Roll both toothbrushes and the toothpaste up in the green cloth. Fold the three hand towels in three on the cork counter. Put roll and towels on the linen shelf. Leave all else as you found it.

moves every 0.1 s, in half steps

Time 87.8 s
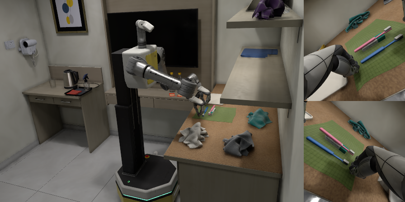C521 R576713717501600499592499461000t518546634i526556636m506554635r489555632e545635645 L597713768501600500408502538000t518453634i525443636m506447635r488445631e521689844

Rt500503499 Lt500500499
Rt500501499i499498499m500501500 Lm500498500
Lt500499499m500499500
Rt501503499i499498499m500500499 Lt500497499i500503498
Lt500498499
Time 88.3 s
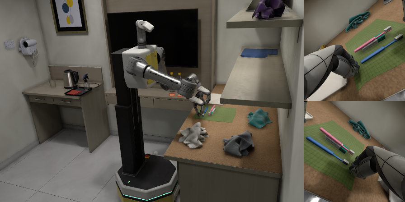C521 R576713717501600499592499461000t518545634i525556636m506554635r489555632e545635645 L597713768501600500408502538000t518453633i525444636m506446635r488445631e521689844

Rt500498500i500503500m500505501r500505500 L496498500t499504500i500497500m500494501r500494500
Rt498487500i501512501m500511501r500515501 Lt497515501i500487501m500489501r500490500
Rt497481500i501519501m500524503r500519501 Lt496522501i501482501m500476503r500480500
Rt497483500i499513499m500516500r500511499 Lt497518500i500484500m500484500
Ri499509499m500510499r500508499 Li499491499m500491499
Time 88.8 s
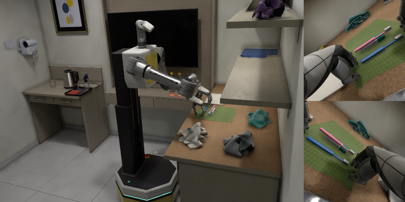C521 R576713717501600499592499461029t515529634i526573636m506574637r489573632e545635645 L597713768502600500408502538031t515473634i526426636m506425637r488426631e521689844

Lt500503500r500496500
hold
Lt500499501i499500500
Lt500499500
hold
R496500500 L496498500
R494500500 L494498500
